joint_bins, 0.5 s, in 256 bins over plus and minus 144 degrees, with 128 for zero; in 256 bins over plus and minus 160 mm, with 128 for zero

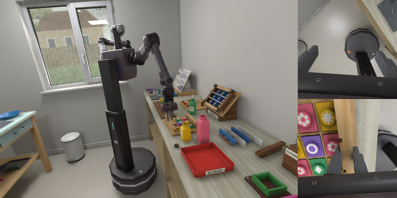R joints 49 130 -135 105 -11 11 16, -72 -566 72, 0 0 -100, -71 71 0, 19. L joints -27 139 40 110 -75 40 144, 443 256 406, 0 0 -100, 0 -100 0, 110. Torso joints 865. Base. Camera -939 -1085 552, 74 60 -30, 60 -79 -10

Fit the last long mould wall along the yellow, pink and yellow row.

130 127 126 127 129 127 128 22 128 128 128 128 128 128 128 255 128 128 128 128
